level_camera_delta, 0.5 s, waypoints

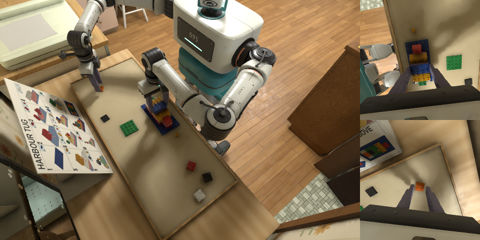R -381 772 690, 0 100 0, -7 0 100, 41. L -75 727 537, 1 100 0, -82 1 -58, 63. Base. Camera 816, 2 84 54, 100 -2 0

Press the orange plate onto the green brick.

R500519500500500500460 L501503500500500500490 B500500500
